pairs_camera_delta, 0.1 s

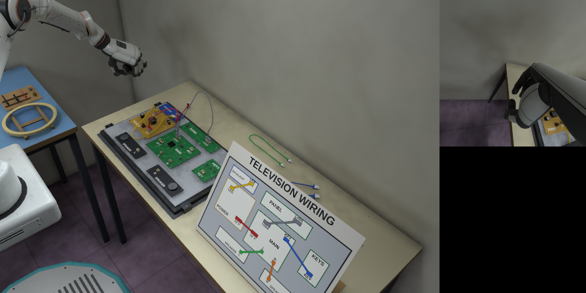R -368 -290 1595, -6 64 77, 98 -12 18, 6, tips 25 46 153, 25 86 155, 9 62 105, -14 58 93, -30 55 84. Base. Camera 967, 0 -74 -67

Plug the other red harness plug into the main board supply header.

position x=+56 y=+22 z=-3 rotation rx=-0.1 ry=+5.1 rz=+4.1 grip=+4 thumb thumb_x=+0 thumb_y=-3 thumb_z=+1 index index_x=+0 index_y=+3 index_z=+1 middle middle_x=+0 middle_y=+0 middle_z=+1 ring ring_x=+0 ring_y=+0 ring_z=+1 little little_x=+0 little_y=+0 little_z=+0 | base forward=+0 left=+0 turn_left=+0.0
